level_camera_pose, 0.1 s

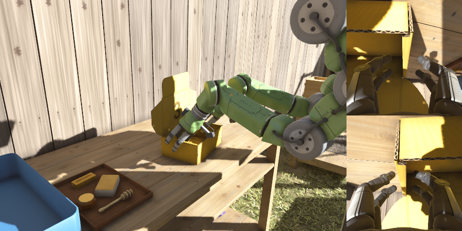R 132 416 1099, -52 79 31, -53 -1 -85, 36, tips 18 -26 146, 18 26 146, -18 26 146, -18 -26 146. L 13 406 905, -49 82 31, -53 1 -85, 56, tips 18 36 147, 18 -35 147, -18 -35 147, -18 35 147. Base. Camera 480, 0 32 95, 100 0 0
R533604525448579531447499415036t500500500i500500500m500500500r500500500 L503601476451582531447501415056t500500500i500500500m500500500r500500500 B500500500

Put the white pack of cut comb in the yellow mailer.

R535594525460589524448500415037m500499500 L502591470468593520443499418066t500504500i500495500m500495500r500505500
